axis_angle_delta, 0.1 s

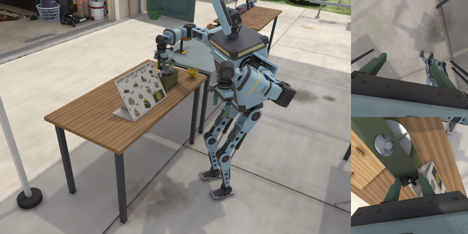R 393 -442 207, 0 0 -100, -34 94 0, 44. L 380 477 381, 0 0 -100, 0 -100 0, 110. Base. Camera 1042 1535 1134, -31 -77 -55, -94 34 5

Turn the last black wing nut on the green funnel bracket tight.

right position: 0.0 0.0 0.1; rotation: -0.01 -0.07 -1.00 0.1; gripper: 0.4
left position: 0.0 0.0 0.0
base: 0.0 0.0 0.0
